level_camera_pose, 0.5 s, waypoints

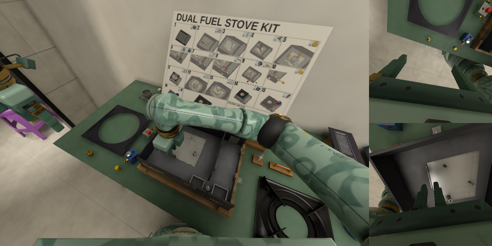R -48 435 236, 0 100 0, 43 0 90, 16. L -413 288 248, 0 100 0, 94 0 -34, 110. Base. Head 0 50. Camera 545, 0 76 64, 100 0 0
R488609309500600500543500590016 L397572312500600500594500466110 B500500500 E500500

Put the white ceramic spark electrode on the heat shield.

R488608309500600500543500590034
